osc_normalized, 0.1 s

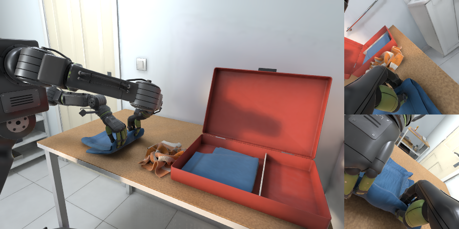R 471 -214 52, -1 7 -100, 6 100 7, 6, tips 16 39 123, 21 60 125, 4 61 125, -13 60 122, -28 57 110. L 328 -222 51, 0 -6 -100, -1 100 -6, 2, tips 16 -42 122, 21 -60 126, 4 -59 126, -13 -56 122, -27 -55 110. Base. Camera -293 -843 501, 84 44 -33, 48 -88 4

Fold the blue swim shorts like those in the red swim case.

[0.024, 0.001, 0.000, 0.000, 0.000, 0.000, 1.00, -0.005, -0.008, 0.000, 0.000, 0.000, 0.000, -0.001, 0.006, 0.002, 0.000, 0.000, 0.000, 0.000, 0.000, 0.000, 0.000, 0.000, 0.000, 0.000, 0.000, 0.000, 1.00, 0.000, 0.000, 0.000, 0.000, 0.000, 0.000, 0.000, 0.000, 0.000, 0.000, 0.000, 0.000, 0.000, 0.000, 0.000, 0.000, 0.000, 0.000]
